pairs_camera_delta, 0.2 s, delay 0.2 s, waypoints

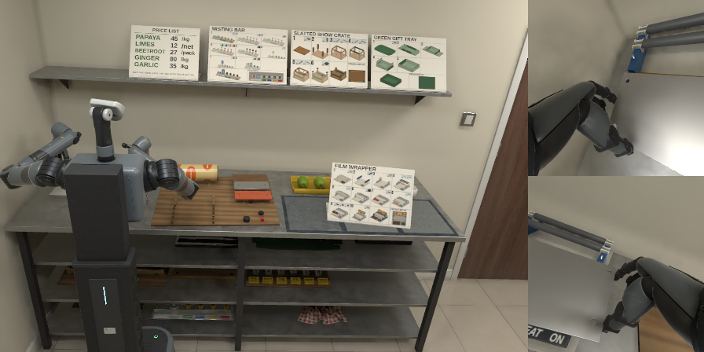R -690 -44 2289, -36 84 41, 7 -41 91, 53, tips 12 -1 124, 28 92 125, 6 44 73, -13 40 66. L -1054 -50 2215, 14 95 27, 80 5 -60, 52, tips 17 1 124, 28 -92 125, 6 -44 75, -13 -40 66. Base. Camera 1131, 6 -90 -43

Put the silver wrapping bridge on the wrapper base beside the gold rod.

R: position x=-33 y=-31 z=+54 rotation rx=+0.5 ry=-0.5 rz=+0.4 grip=+1 thumb thumb_x=+5 thumb_y=+0 thumb_z=+1 index index_x=+0 index_y=+0 index_z=+0 middle middle_x=+0 middle_y=+0 middle_z=+1 ring ring_x=+0 ring_y=+0 ring_z=+1 | L: position x=-24 y=-31 z=+57 rotation rx=+0.5 ry=+1.0 rz=+0.0 grip=-15 thumb thumb_x=+0 thumb_y=+0 thumb_z=+0 index index_x=-1 index_y=+12 index_z=+1 middle middle_x=+0 middle_y=-1 middle_z=+0 ring ring_x=+0 ring_y=+0 ring_z=+1 | base forward=+1 left=+0 turn_left=+0.0
